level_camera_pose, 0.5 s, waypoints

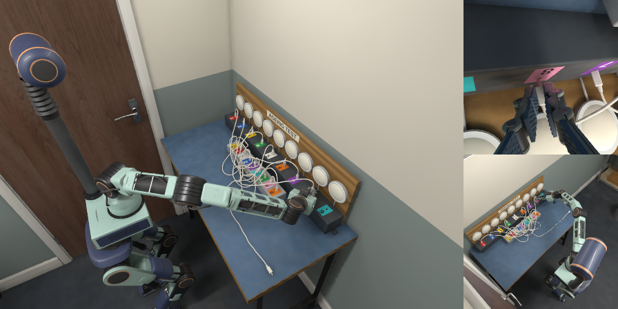R 304 918 777, 47 50 73, -84 -1 55, 11. Base. Camera 1024, -3 66 75, 100 4 0
R576730444547550573416499555011 B500500500

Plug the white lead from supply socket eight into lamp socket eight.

R576730444547550573416499555000
